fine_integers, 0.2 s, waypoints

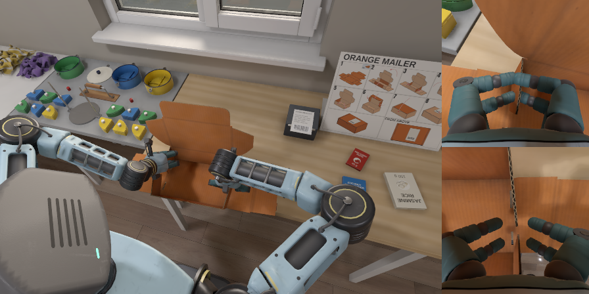R 436 -112 39, 24 1 -97, 6 -100 0, 33, tips 19 -25 110, 19 24 110, -19 25 110, -19 -24 110. L 477 143 55, 75 1 -66, 19 -96 21, 0, tips 19 4 103, 19 -5 105, -19 -6 109, -19 7 111. Base. Camera 59 -249 821, 54 23 -81, 30 -95 -7
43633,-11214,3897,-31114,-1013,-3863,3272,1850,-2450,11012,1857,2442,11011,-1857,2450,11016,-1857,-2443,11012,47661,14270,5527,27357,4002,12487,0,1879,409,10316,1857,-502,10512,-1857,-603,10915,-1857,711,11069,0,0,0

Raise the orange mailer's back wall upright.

43719,-11087,3594,-31117,-1014,-3857,1730,1851,-1851,10884,1857,1782,10875,-1857,1791,10880,-1857,-1784,10875,47581,14273,4832,27561,3970,12204,0,1859,-381,9935,1857,904,9408,-1857,888,9272,-1857,-955,9217,18,1,0
